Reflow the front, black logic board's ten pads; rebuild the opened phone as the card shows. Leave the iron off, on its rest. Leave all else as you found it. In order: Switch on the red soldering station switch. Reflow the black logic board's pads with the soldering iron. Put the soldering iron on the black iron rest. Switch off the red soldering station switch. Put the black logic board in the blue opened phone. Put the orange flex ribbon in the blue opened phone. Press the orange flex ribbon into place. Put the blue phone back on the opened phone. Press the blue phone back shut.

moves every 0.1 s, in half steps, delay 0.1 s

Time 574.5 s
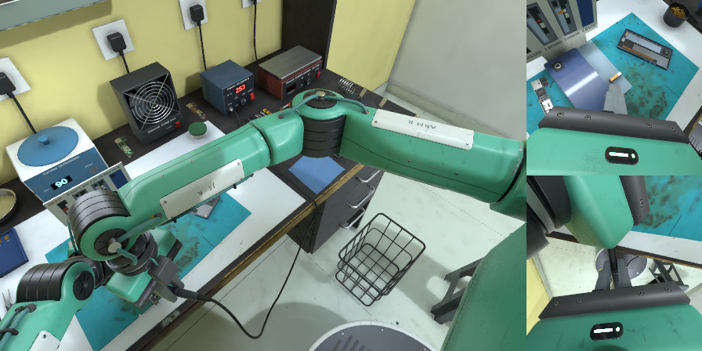C550 R460640294522597491538500593013e525590351 L429648325507571570600500490000e431587196

hold
hold
hold
hold
hold
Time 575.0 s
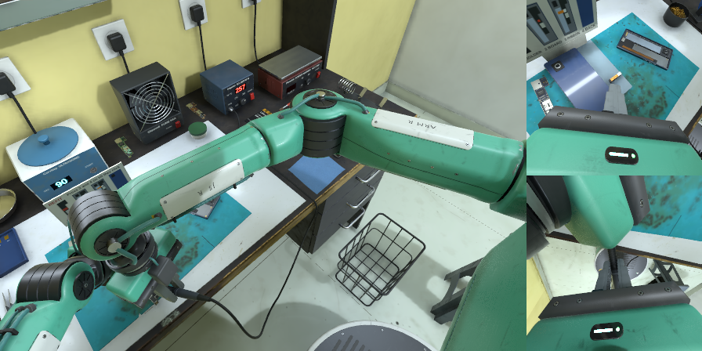C550 R460640294522597491538500593013e525590351 L429648325507571570600500490000e431587196

hold
hold
hold
hold
hold
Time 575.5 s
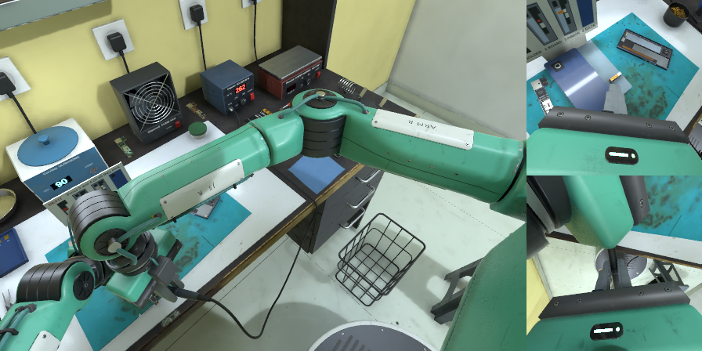C550 R460640294522597491538500593013e525590351 L429648325507571570600500490000e431587196

hold
hold
hold
hold
hold
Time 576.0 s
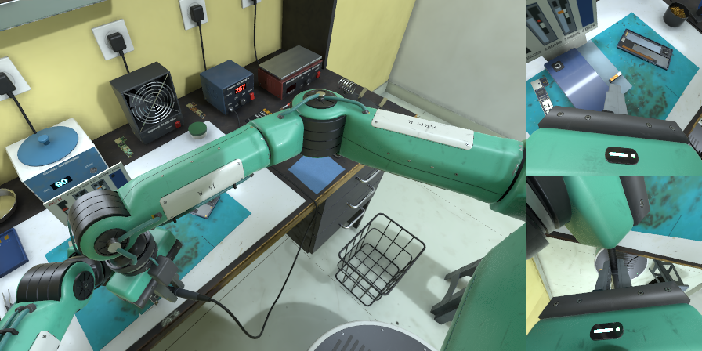C550 R460640294522597491538500593013e525590351 L429648325507571570600500490000e431587196

hold
hold
hold
hold
hold
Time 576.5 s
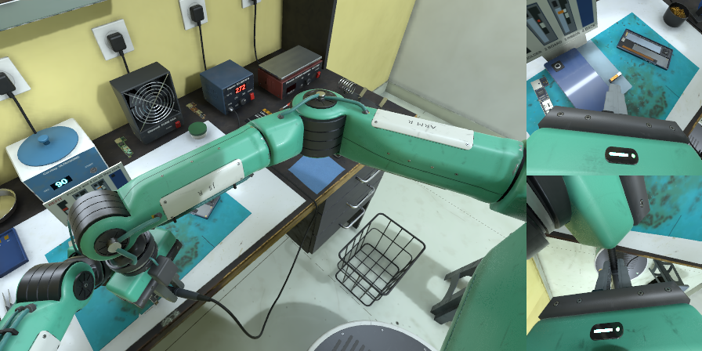C550 R460640294522597491538500593013e525590351 L429648325507571570600500490000e431587196

hold
hold
hold
hold
hold
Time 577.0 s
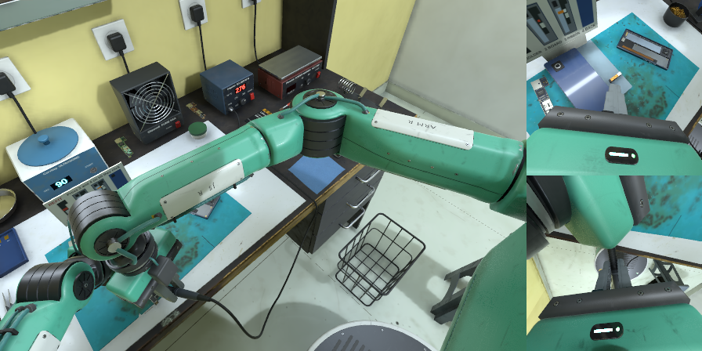C550 R460640294522597491538500593013e525590351 L429648325507571570600500490000e431587196

hold
hold
hold
hold
hold
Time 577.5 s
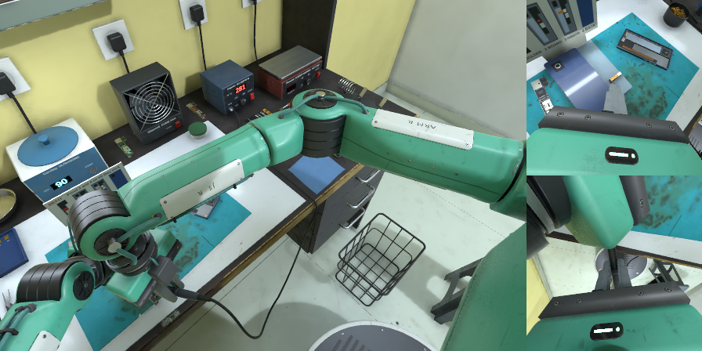C550 R460640294522597491538500593013e525590351 L429648325507571570600500490000e431587196

hold
hold
hold
hold
hold
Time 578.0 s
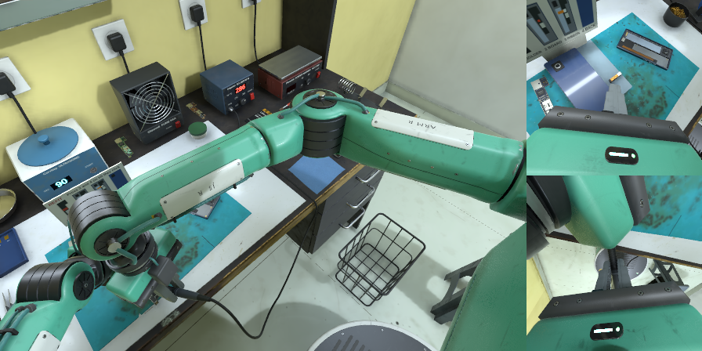C550 R460640294522597491538500593013e525590351 L429648325507571570600500490000e431587196

hold
hold
hold
hold
hold
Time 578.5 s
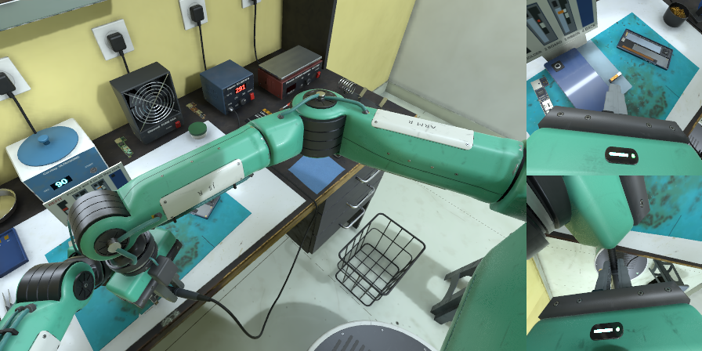C550 R460640294522597491538500593013e525590351 L429648325507571570600500490000e431587196

hold
hold
hold
hold
hold
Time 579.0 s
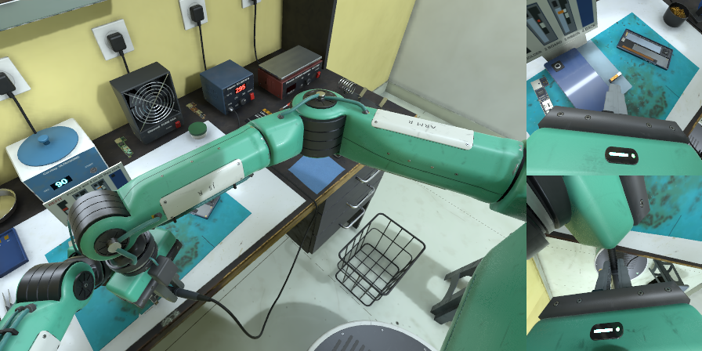C550 R460640294522597491538500593013e525590351 L429648325507571570600500490000e431587196

hold
hold
hold
hold
hold
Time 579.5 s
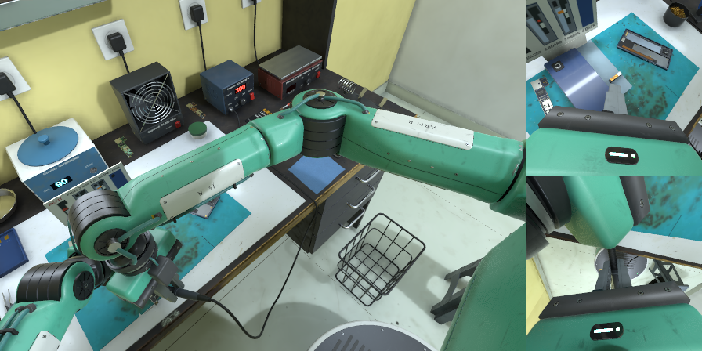C550 R460640294522597491538500593013e525590351 L429648325507571570600500490000e431587196

hold
hold
hold
R503496499
R504492500
